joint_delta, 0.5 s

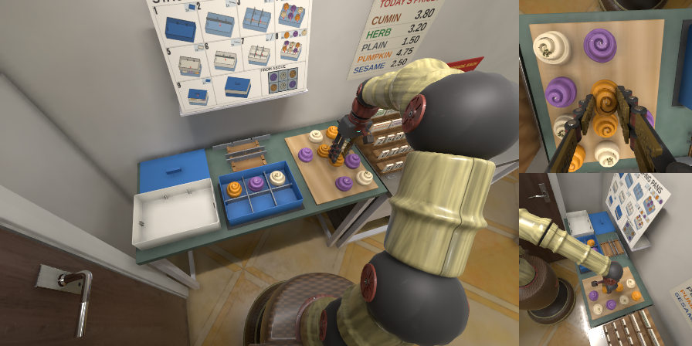R joints 15 12 26 87 4 56 -32, 591 -136 101, -1 6 -100, -25 97 6, 36. Torso joints 58. Base. Camera 50 188 769, 57 -2 -82, -3 -100 0

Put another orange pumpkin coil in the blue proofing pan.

R428388510602507487741498 B500500500
